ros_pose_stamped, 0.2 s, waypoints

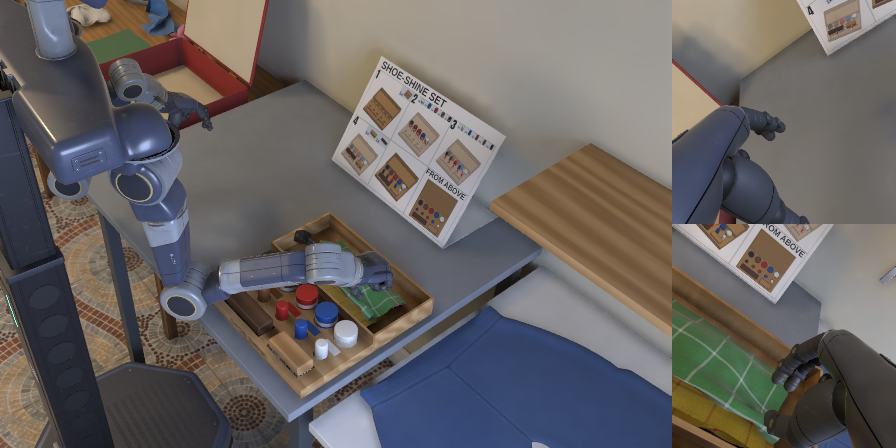R 442 -402 89, 15 7 -99, 98 9 16, 26, tips 15 26 124, 24 67 126, 6 68 125, -10 40 66, -22 39 60. L 322 145 187, 5 0 -100, -97 -23 -5, 96, tips 15 12 123, 24 -106 124, 6 -106 125, -10 -40 66, -21 -39 59. Base. Camera -294 -1252 1290, 45 59 -67, 82 -58 4
right_pose: {position: {x: 0.4421, y: -0.4020, z: 0.0886}, orientation: {x: 0.669, y: 0.739, z: 0.076, w: 0.035}}
right_gripper: {position: 0.0263}
right_thumb: {thumb_x: 0.0148, thumb_y: 0.0261, thumb_z: 0.1242}
right_index: {index_x: 0.0237, index_y: 0.0670, index_z: 0.1257}
right_middle: {middle_x: 0.0061, middle_y: 0.0678, middle_z: 0.1254}
right_ring: {ring_x: -0.0099, ring_y: 0.0398, ring_z: 0.0662}
right_little: {little_x: -0.0217, little_y: 0.0395, little_z: 0.0596}
left_pose: {position: {x: 0.3225, y: 0.1448, z: 0.1869}, orientation: {x: -0.783, y: 0.622, z: -0.021, w: 0.016}}
left_gripper: {position: 0.0960}
left_thumb: {thumb_x: 0.0148, thumb_y: 0.0122, thumb_z: 0.1230}
left_index: {index_x: 0.0242, index_y: -0.1060, index_z: 0.1241}
left_middle: {middle_x: 0.0062, middle_y: -0.1061, middle_z: 0.1254}
left_ring: {ring_x: -0.0100, ring_y: -0.0398, ring_z: 0.0664}
left_little: {little_x: -0.0214, little_y: -0.0389, little_z: 0.0594}
base: {forward: 0.0000, left: 0.0000, turn_left: 0.000}

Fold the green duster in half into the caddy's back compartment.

right_pose: {position: {x: 0.4407, y: -0.4049, z: 0.1038}, orientation: {x: 0.673, y: 0.736, z: 0.067, w: 0.026}}
right_gripper: {position: 0.0261}
right_thumb: {thumb_x: 0.0148, thumb_y: 0.0262, thumb_z: 0.1242}
right_index: {index_x: 0.0237, index_y: 0.0669, index_z: 0.1257}
right_middle: {middle_x: 0.0059, middle_y: 0.0683, middle_z: 0.1252}
right_little: {little_x: -0.0213, little_y: 0.0395, little_z: 0.0590}
left_pose: {position: {x: 0.3226, y: 0.1447, z: 0.1869}, orientation: {x: -0.783, y: 0.622, z: -0.021, w: 0.016}}
left_thumb: {thumb_x: 0.0149, thumb_y: 0.0117, thumb_z: 0.1229}
left_index: {index_x: 0.0242, index_y: -0.1059, index_z: 0.1241}
left_middle: {middle_x: 0.0061, middle_y: -0.1060, middle_z: 0.1253}
left_ring: {ring_x: -0.0101, ring_y: -0.0398, ring_z: 0.0670}
left_little: {little_x: -0.0206, little_y: -0.0390, little_z: 0.0589}
base: {forward: 0.0001, left: 0.0001, turn_left: 0.001}
